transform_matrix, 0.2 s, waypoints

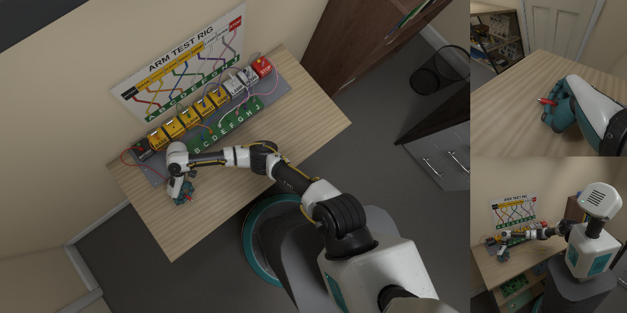R 425 -382 -3, -28 44 -85, 85 53 0, 1, tips 18 35 106, 19 57 106, 6 44 71, -10 40 63, -21 39 57. Base. Camera 265 -286 1096, -7 -18 -98, -95 31 1
matrix: -0.454 0.846 -0.280 0.425 0.720 0.533 0.444 -0.382 0.525 0.000 -0.851 -0.003; gripper: 0.001; thumb: 0.018 0.035 0.106; index: 0.019 0.057 0.106; middle: 0.006 0.044 0.071; ring: -0.010 0.040 0.063; little: -0.021 0.039 0.057
base: 0.000 0.000 0.000

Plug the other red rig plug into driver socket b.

matrix: -0.452 0.846 -0.282 0.425 0.719 0.533 0.446 -0.382 0.528 -0.001 -0.849 0.019; gripper: 0.000; thumb: 0.018 0.044 0.101; index: 0.020 0.049 0.103; middle: 0.006 0.044 0.069; ring: -0.010 0.040 0.060; little: -0.020 0.039 0.055
base: 0.000 0.000 0.001
